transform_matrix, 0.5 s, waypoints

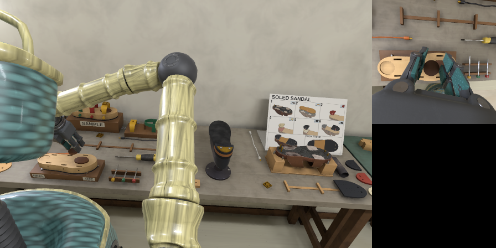R 682 161 138, 38 -14 -92, -33 -94 1, 38. Base. Camera -153 -215 787, 84 -9 -53, -6 -100 7
matrix: 0.865 -0.333 0.375 0.682 -0.302 -0.943 -0.142 0.161 0.401 0.009 -0.916 0.138; gripper: 0.038
base: 0.000 0.000 0.000

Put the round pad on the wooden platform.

matrix: 0.864 -0.330 0.380 0.684 -0.301 -0.944 -0.135 0.273 0.404 0.002 -0.915 0.116; gripper: 0.000
